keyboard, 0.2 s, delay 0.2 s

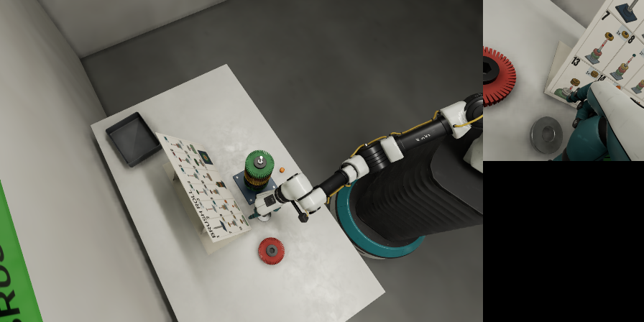R 115 1096 220, 0 100 0, -94 0 -33, 72, tips 15 -12 123, 15 105 124, 6 44 74, -10 40 66, -21 39 59. Base. Camera 1145, 2 93 37, 100 -2 0

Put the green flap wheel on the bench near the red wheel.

> d2 r38 s11 k3 e1 l1 x32 thumb 0 7 0 index 0 -8 0
